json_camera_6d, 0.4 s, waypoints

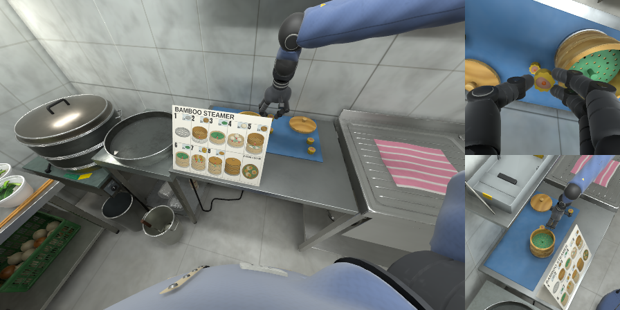R 194 -194 769, 4 46 89, -100 -1 5, 26, tips 0 -25 176, 15 23 178, -15 24 178. Base. Camera 619, 0 -66 -75
{"arm": {"position": [0.194, -0.194, 0.769], "rotation": [-0.028, 0.890, -0.455, -0.999, -0.008, 0.046], "gripper": 0.026, "thumb": [0.000, -0.025, 0.176], "index": [0.015, 0.023, 0.178], "middle": [-0.015, 0.024, 0.178]}, "base": [0.000, 0.000, 0.000]}

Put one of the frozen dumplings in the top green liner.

{"arm": {"position": [0.114, -0.243, 0.783], "rotation": [-0.030, 0.939, -0.344, -0.999, -0.014, 0.050], "gripper": 0.011, "thumb": [0.000, -0.018, 0.174], "index": [0.015, 0.017, 0.176], "middle": [-0.015, 0.018, 0.176]}, "base": [0.000, 0.000, 0.000]}
